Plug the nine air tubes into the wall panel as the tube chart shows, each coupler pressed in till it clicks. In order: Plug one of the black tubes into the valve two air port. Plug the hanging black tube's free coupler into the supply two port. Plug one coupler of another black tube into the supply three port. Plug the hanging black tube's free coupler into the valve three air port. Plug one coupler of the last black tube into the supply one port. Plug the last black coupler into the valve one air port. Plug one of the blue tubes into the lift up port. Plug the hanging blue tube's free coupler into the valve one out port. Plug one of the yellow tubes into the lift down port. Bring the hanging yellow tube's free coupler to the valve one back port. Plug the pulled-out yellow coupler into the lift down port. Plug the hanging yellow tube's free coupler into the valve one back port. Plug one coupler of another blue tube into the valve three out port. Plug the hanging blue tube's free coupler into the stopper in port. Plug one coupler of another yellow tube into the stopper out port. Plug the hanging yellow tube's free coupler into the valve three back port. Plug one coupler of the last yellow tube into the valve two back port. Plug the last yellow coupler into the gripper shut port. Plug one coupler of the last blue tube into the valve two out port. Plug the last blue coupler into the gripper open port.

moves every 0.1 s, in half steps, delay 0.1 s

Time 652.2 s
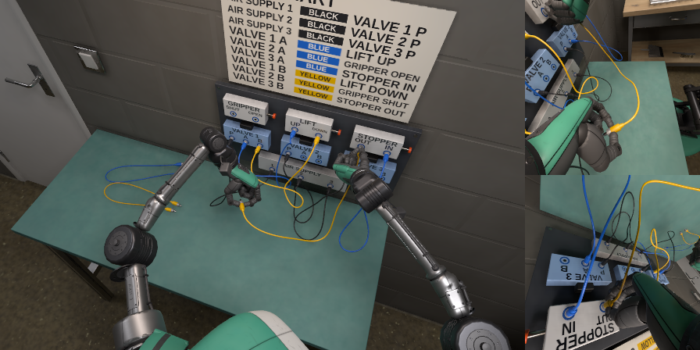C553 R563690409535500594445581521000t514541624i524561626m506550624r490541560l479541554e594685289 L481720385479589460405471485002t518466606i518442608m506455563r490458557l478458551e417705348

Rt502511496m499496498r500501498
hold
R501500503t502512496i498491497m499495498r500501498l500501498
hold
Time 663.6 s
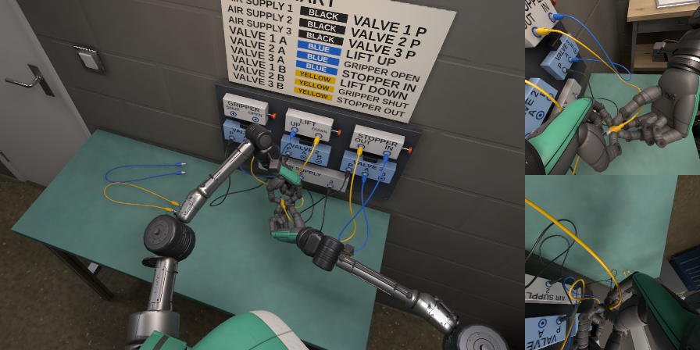C553 R512716384480500598442581488006t515536624i524555626m506558626r490540566l479539559e598694288 L510719386478589461406471485001t518465606i519443608m506455563r490457556l478458551e440700351

Rt501511496i498493497m500492496r500500497l501500497 Li501506497
Ri498494498r500500497 Lt500494497i501507496
Rt501510497r500500497l500500498 Lt500493497i501508496
Rr500500497l500500498
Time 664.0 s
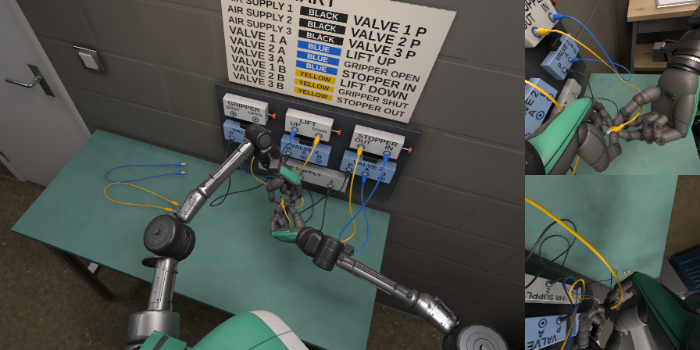C553 R512716384480500598442581488004t515537624i524554625m506558626r490540561l479539555e598694288 L510719386478589461406471485001t518465605i519443607m506455563r490457556l478458551e440700351

Lt501494497i501506497
Rt501508497m499492497r500501497l500501498 Lt500498499i500502499
Ri499495498 Lt500501500i500499500
Rt501507498l500501498 Lt500502500i500499500
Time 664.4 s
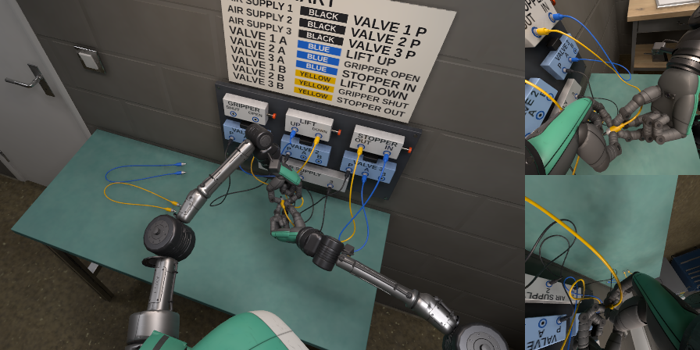C553 R512716384480500598442581488004t515537624i524554626m506558626r490540558l479540553e598694288 L510719386478589461406471485001t518465605i518442607m506455563r490457556l478458551e440700351

Rm500493497r499501499l500501499 Lt500503501i500499500
Rl500501499 Lt500503501i500498500
Rr500501499l500501499 Lt500506502i499493500m500500502r500501501l500501501
Lt499508503i499493500m500501506r500502504l501502503
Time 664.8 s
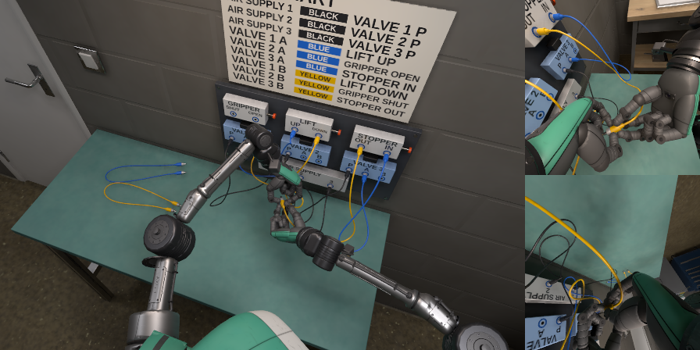C553 R512716384480500598442581488004t515537624i524553625m506558626r490541557l478541551e598694288 L510719386478589461406471485005t518468605i518440608m506455563r490457556l478458551e440700351

Ri499496499r500501499 Lt499508503l500502505
Rr499501499 Lt499507501m500500506r500501507l500501503
Rt501508497i498495498m499492496 Lt499505501m500500506l500500502
Rt500509497 L499498502t500499500r500500504l501500502
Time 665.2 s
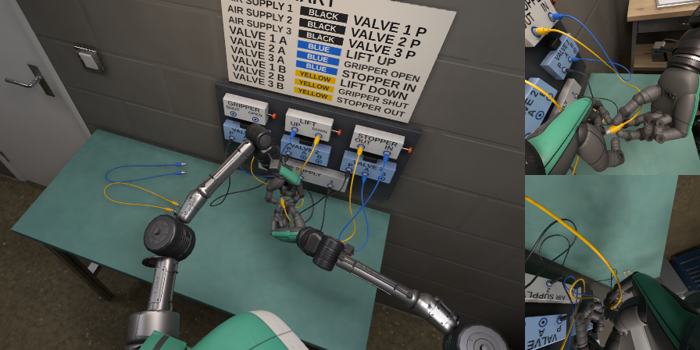C553 R512715384480500598442581489004t515537624i525553626m506557626r490542556l478542551e598694288 L510719386478589461406470485016t517476607i517434608m506456570r490460563l478461555e441700351

R503500495t500510497m500493497r500501500 L499494509t500496500r500500502
R519494479500506500500e512490482 L500482526l500500502
R536488459500514500500i499495498 L495470544r500500501l500500502
R552484443500522500500 L461470549
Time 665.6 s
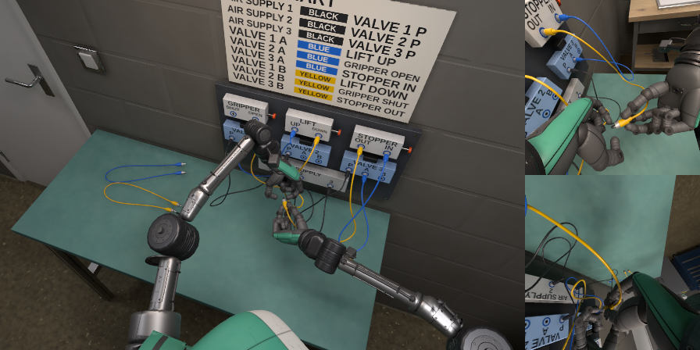C553 R515715381483500599442581490004t515537624i524553625m506557626r490543556l478542551e599693286 L509717391478589460406471485013t517473607i517434608m506456574r490460565l478461558e443698351

R559484436500526500500 L429482542
R557486442500524500500 L427496517508502503500l501500501
R555490452500522500500 L443506484515504503500
R561494461500522500500 L449516464519506503500l500500501
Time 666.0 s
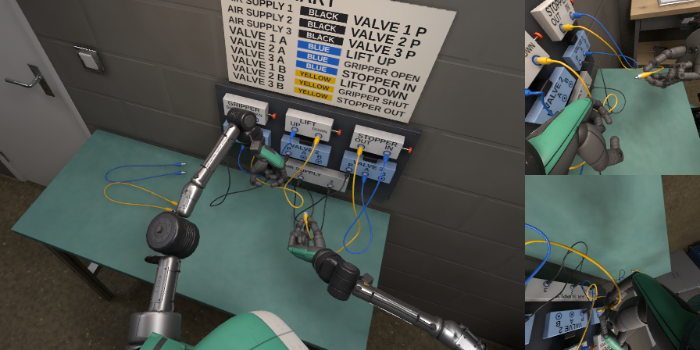C553 R527712368500500600441581500003t515537624i524553625m506557626r490543556l478542551e607692275 L497714397477591464406470485013t517473607i517434608m506456574r490460566l479461559e444694350

R575498465500526500500 L447518453521508504500e390526490
R585502469500528500500 L446520451521508504500
R587506473500528500500 L447518453519506503500
R587506476498526499500e520510439 L459514464515504503500
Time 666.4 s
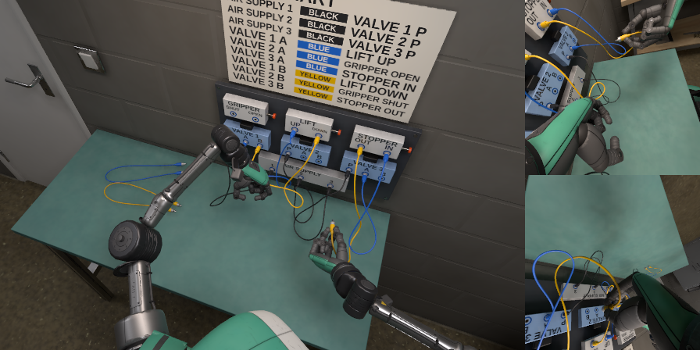C553 R544712361518499598442581511003t515537624i524553625m506557626r490543556l478542551e612694263 L486719388473594480406470485013t517473607i517434608m506456574r490460566l478461560e420700348

R586506478498526499500e515508440 L480508482
R579510496500522500500 L496502495500502500500
R565516540
R552522577
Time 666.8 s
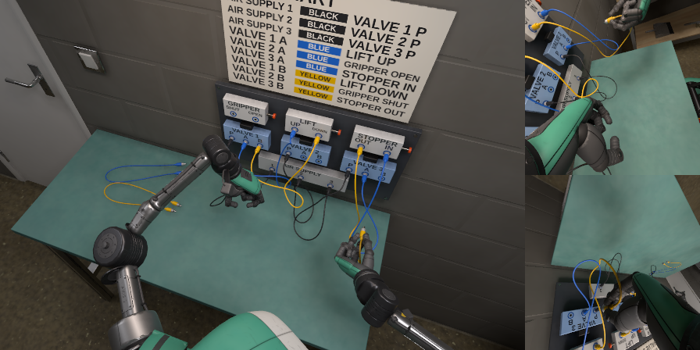C553 R563714359534500594445581521003t515537624i524553625m506557626r490543556l478542551e615697251 L481720385472595486406470486013t517473607i517434608m506456574r490460566l478461560e411702345

R546520594
R545514599t501511496i498494498
R541506601e483490556
R534500591e480488556
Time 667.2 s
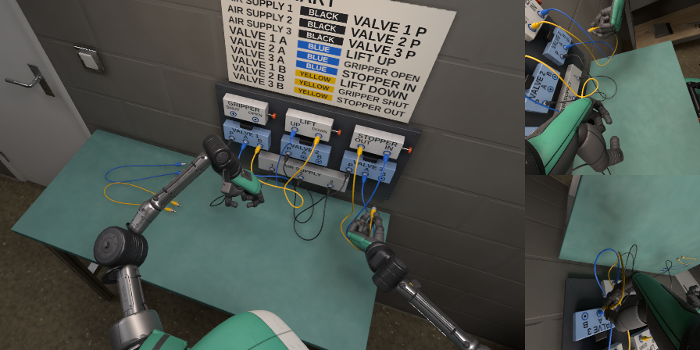C553 R573718379535500594445581520003t515537624i524553625m506557626r490543556l478542551e614699259 L481720385472595485406470486013t517473607i517434608m506456574r490460566l478461560e412702346

R523496570
R514502548
R509496527
R502498511
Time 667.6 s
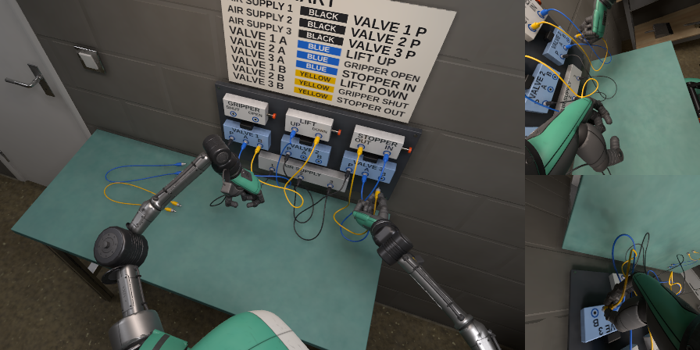C553 R578718392535500594445581520003t515537624i524553625m506557626r490543556l478542551e611697269 L482720385472595485406470486013t517473607i517434608m506456574r490460566l478461560e412703346

hold
hold
R500498500
hold
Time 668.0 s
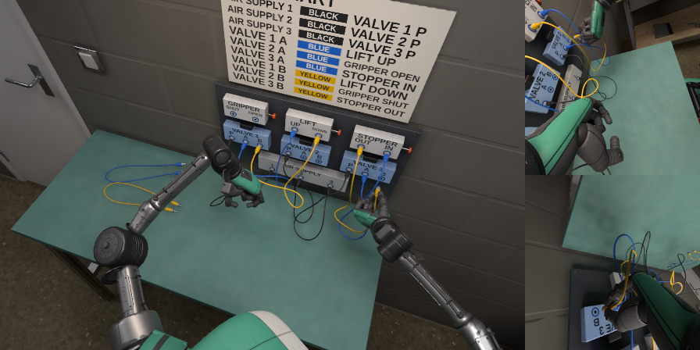C553 R578718393535500594445581520003t515537624i524553625m506557626r490543556l478542551e610697270 L482720385472595485406470486013t517473607i517434608m506456574r490460566l478461560e412702346

L500500500
hold
hold
hold
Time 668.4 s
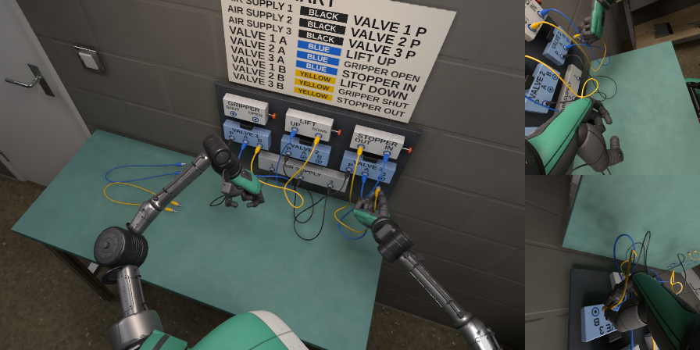C553 R578718393535500594445581520003t515537624i524553625m506557626r490543556l478542551e610697270 L482720385472595485406470486013t517473607i517434608m506456574r490460566l478461560e412703346

hold
R515500517t502515495i498492497m499491496
R527500532t502516495
R519502529
R503502517m500491496
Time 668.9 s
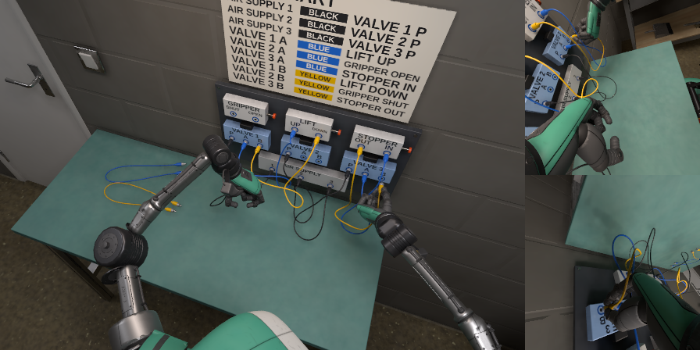C553 R582718397535500594445581520002t515537624i524553625m506557626r490543556l478542551e609697271 L482720385472595485406470486013t517473607i517434608m506456574r490460566l478461560e412703346

R498500511
R497498512
R500498512
R505500510
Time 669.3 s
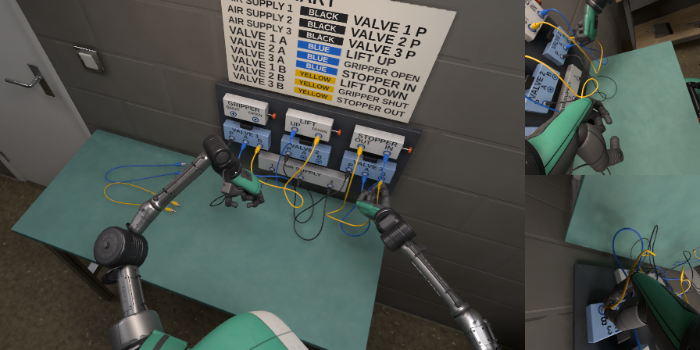C553 R582718400534500594445581520002t515538624i524553625m506557626r490543556l478542551e608697274 L481720385472595485406470486013t517473607i517434608m506456574r490460566l478461560e412702346

R505500508
hold
hold
hold
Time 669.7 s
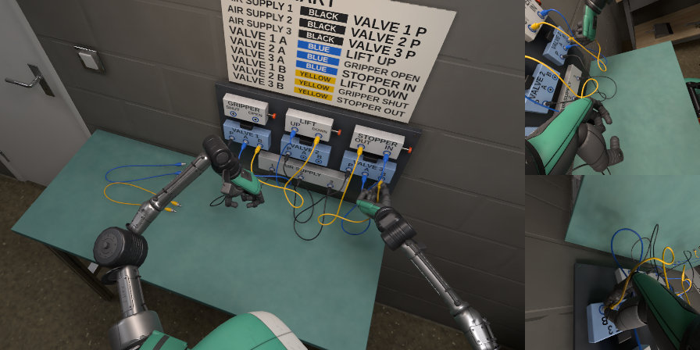C553 R582718401534500594445581520002t515538624i524553625m506557626r490543556l478542551e608698275 L481720385472595485406470486013t517473607i517434608m506456574r490460566l478461560e412702346

hold
hold
hold
hold
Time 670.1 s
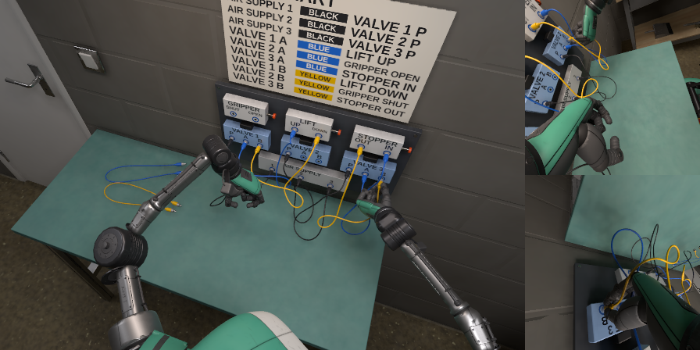C553 R582718401534500594445581520002t515538624i524553625m506557626r490543556l478542551e608698275 L481720385472595485406470486013t517473607i517434608m506456574r490460566l478461560e412703346

hold
R503500502t501516494i497491496m500490495
R503498499t501511496i498496498m500494497r500499502l500499501
R501498496t500501499i500504500m500500499r500499503l501498505
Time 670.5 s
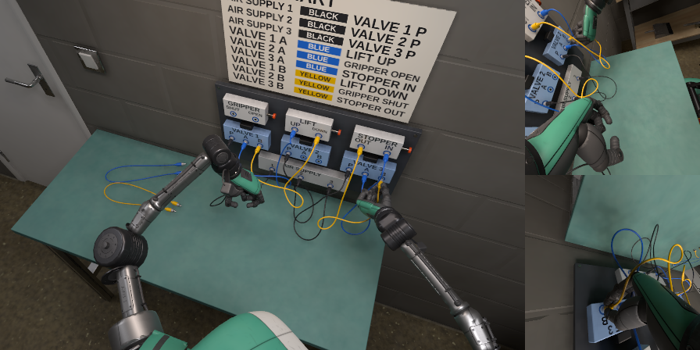C553 R582718400534500594445581520002t515538624i524553625m506557626r490543556l478542551e608698275 L481720385472595485406470486013t517473607i517434608m506456574r490460566l478461560e412703346

R499498494t500495500i501510501m500504499r500498508l501498507
R495498492t500494500i501509500m500504499r500498507l501499506
R495496490t499494501i500507500m500504500
Ri499502499m500502500r500500502l500500502
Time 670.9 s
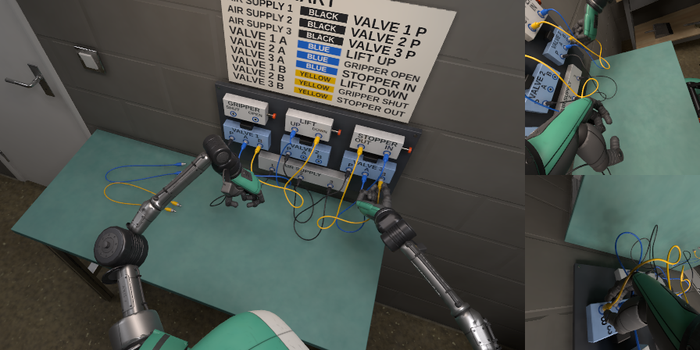C553 R581718399534500594445581520014t515533624i525562626m506561625r490540564l479539558e608698274 L482720385472595485406470486013t517473607i517434608m506456574r490460566l478461560e412703346

R499500497t500499500i499499500r500500502
hold
hold
hold
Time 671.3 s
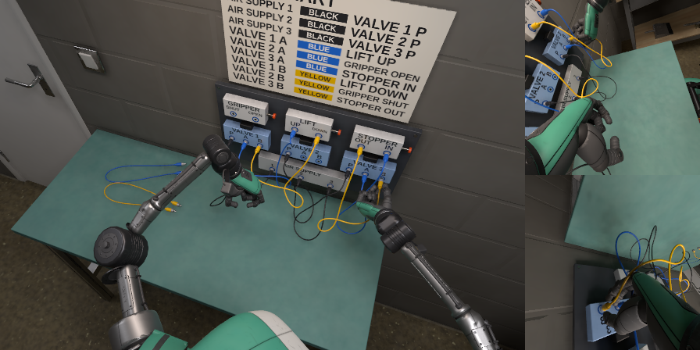C553 R581718399535500594445581520016t515531624i524562626m506562625r490540566l478539559e609698273 L482720385472595485406470486013t517473607i517434608m506456574r490460566l478461560e412703346

hold
Rt500501500i500497500m500498500
Rt500504500i500494500m500496500
Rm500496500
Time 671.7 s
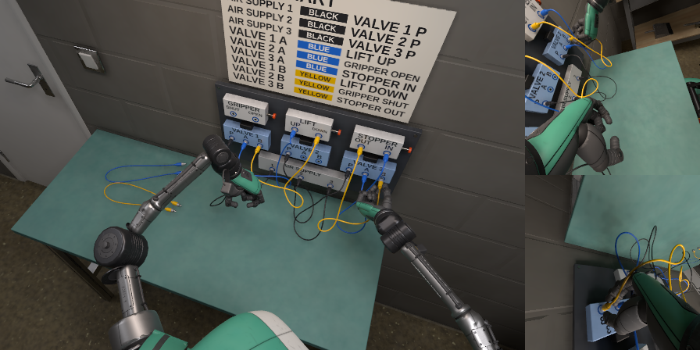C553 R581718399535500594445581520014t515532624i524560626m506561625r490540566l478539559e609698273 L482720385472595485406470486013t517473607i517434608m506456574r490460566l478461560e412703346

Rt500504500i500498499m500495500
Rt500504500m500495500
Ri500501500m500495500
Rt500504500m500495500
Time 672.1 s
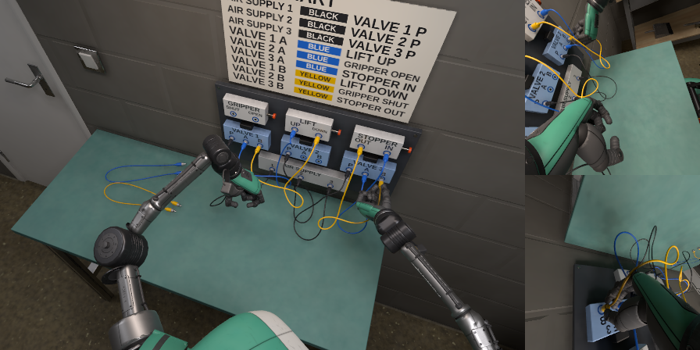C553 R581718399535500594445581520005t515537624i524557625m506555625r490540566l478539559e609698273 L482720385472595485406470486013t517473607i517434608m506456574r490460566l478461560e412703346

Rt500504500m500495500
Rt500499500m500495500
Rm500495500
Rt500505499i499497499m500499499
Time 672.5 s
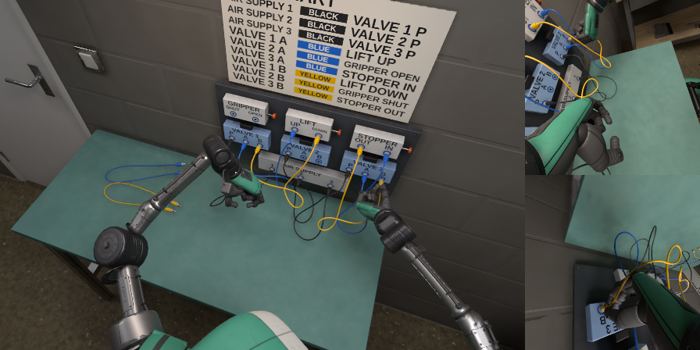C553 R581718399535500594445581520001t515538624i524558626m506549625r490540566l478539559e609698273 L482720385472595485406470486013t517473607i517434608m506456574r490460566l478461560e412703346

R501500503t500509498i499495499m500499498r500500498l501500498
R501500506r500500497
Rr500500497l500500497
Rt500507498m499498499r500500497
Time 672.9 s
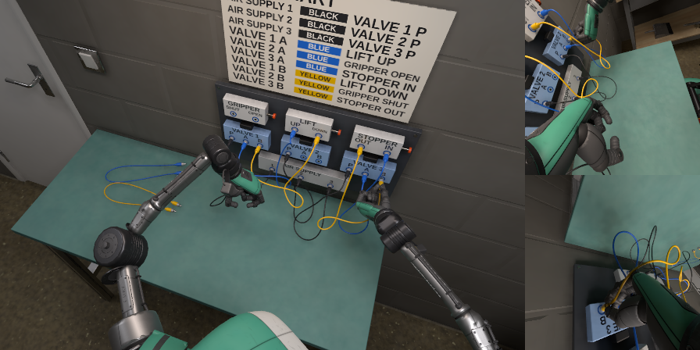C553 R581718399535500594445581520000t515540624i524557626m506549624r490540564l479539558e608698274 L482720385472595485406470486013t517473607i517434608m506456574r490460566l478461560e412703346

Rl500501498
Rr500501498
R502498504
hold
